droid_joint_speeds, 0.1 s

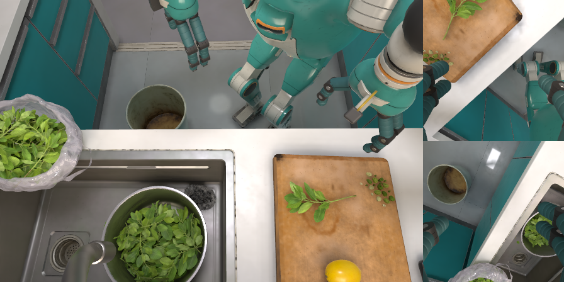R joints 152 44 -83 88 124 -96 4, 443 16 1050, 0 0 -100, 27 96 0, 98, tips 0 -59 146, 12 56 147, -12 56 147. L joints 144 111 -78 125 -58 109 -44, 344 345 1022, 1 0 -100, -7 -100 0, 98, tips 0 59 146, 12 -56 147, -12 -56 147. Torso joints 342. Camera 661 344 1481, -23 -30 -93, -72 70 -4

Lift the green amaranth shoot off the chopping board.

[0.18, -0.03, -0.31, -0.03, 0.16, 0.19, 0.58, 0.35, 0.000, 0.019, -0.002, 0.000, -0.046, -0.003, 0.000, -0.046, -0.003, -0.16, 0.12, -0.14, -0.07, -0.20, -0.10, -0.52, 0.34, 0.000, -0.021, 0.001, 0.000, 0.039, 0.000, 0.000, 0.039, 0.000, 0.006]
